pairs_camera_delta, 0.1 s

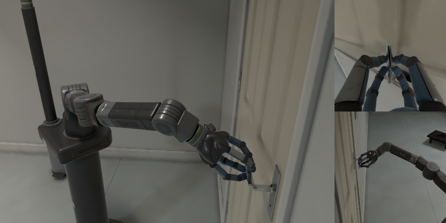R 212 152 772, 82 55 15, 31 -20 -93, 25, tips 0 -21 147, 18 0 147, 0 20 147, -20 -1 147. Camera 1503, -1 -90 -43

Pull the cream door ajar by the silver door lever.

position x=+0 y=+0 z=+0 grip=-25 thumb thumb_x=+0 thumb_y=+16 thumb_z=-10 index index_x=-25 index_y=+0 index_z=-16 middle middle_x=-1 middle_y=-27 middle_z=-16 ring ring_x=+27 ring_y=+1 ring_z=-16
